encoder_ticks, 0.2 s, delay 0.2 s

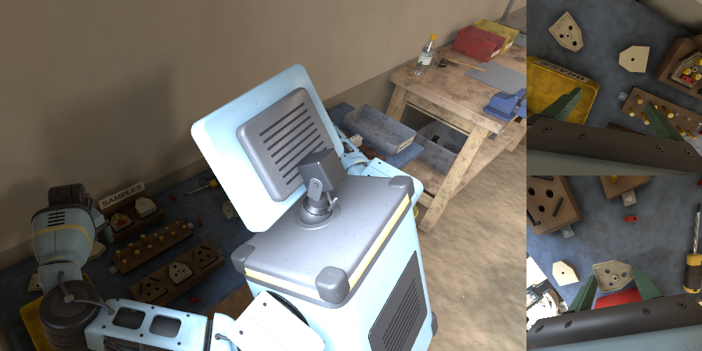R joints 121 34 -91 113 93 -90 8, 446 -115 87, 0 0 -100, 95 -32 0, 61. L joints 126 36 -99 73 -83 88 -144, 617 269 98, 0 0 -100, 0 -100 0, 110. Torso joints 390. Base. Camera -72 498 973, 40 -61 -68, -79 -61 7
3430,2430,1010,3332,3105,1029,2137,61,3479,2460,923,2875,1107,3048,409,110,390,0,0,2048

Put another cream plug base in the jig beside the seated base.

3423,2251,1017,3275,3103,1032,2208,51,3477,2460,922,2874,1107,3046,408,110,391,0,0,2048
